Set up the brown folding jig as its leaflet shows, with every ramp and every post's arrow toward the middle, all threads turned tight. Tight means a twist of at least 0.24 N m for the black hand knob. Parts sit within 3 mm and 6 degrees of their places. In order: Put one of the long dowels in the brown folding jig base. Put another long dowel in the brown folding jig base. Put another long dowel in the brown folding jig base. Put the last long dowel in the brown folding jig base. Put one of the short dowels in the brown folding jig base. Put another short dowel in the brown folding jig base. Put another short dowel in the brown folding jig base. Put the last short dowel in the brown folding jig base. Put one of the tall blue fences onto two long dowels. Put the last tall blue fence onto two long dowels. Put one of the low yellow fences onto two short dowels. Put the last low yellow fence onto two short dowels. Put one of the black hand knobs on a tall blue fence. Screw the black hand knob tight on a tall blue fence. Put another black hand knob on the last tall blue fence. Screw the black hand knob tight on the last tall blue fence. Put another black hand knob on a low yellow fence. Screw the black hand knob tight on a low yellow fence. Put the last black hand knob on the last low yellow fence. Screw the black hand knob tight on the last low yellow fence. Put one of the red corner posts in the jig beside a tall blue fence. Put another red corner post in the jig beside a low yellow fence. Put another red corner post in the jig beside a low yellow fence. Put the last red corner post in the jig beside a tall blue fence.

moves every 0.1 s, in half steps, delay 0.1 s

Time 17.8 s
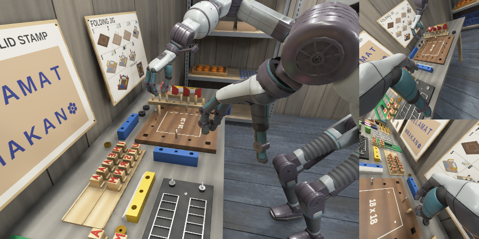C530 R478583462494600496417493444019t522538653i534577654m509578655e569499567 L531565346499600500564500423119t522514652i530370654m506370654e643553287

R514418530
R526436556
R538462580
R542478592
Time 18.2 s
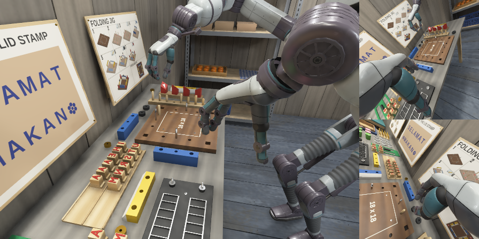C530 R481567469494600496417493444019t522538653i534578654m509578655e577494574 L531565345499600500564500423119t522514652i530370654m506370654e643553287

R544484594
R544486592e564536578
R542486586
R536490576
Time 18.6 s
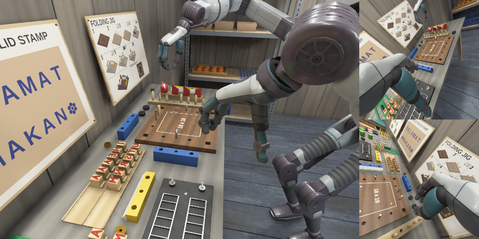C530 R491563489493600496417492444019t522538653i534578654m509578655e591500592 L531565346499600500564500423119t522514652i530370654m506370654e643553287

R528492562
R520494546
R514496530
R506500514
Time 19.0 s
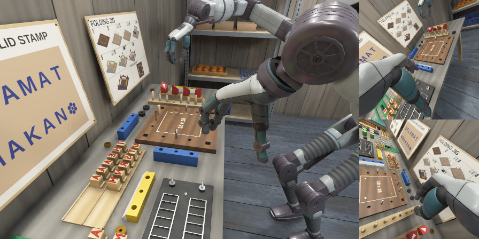C530 R497561502494600496417492444019t522538653i534578654m509578655e602506602 L531565346499600500564500423119t522514652i530370654m506370654e643553287

hold
R500500500
hold
hold
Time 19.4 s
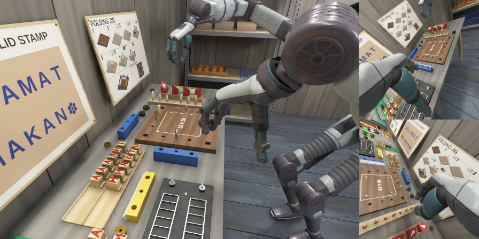C530 R498561504494600496417493444019t522538653i534578654m509578655e603507603 L531565346499600500564500423119t522514652i530370654m506370654e642553287

R500500502
R498498504
R498498508
R498496512500502502500
R498496516502502502500
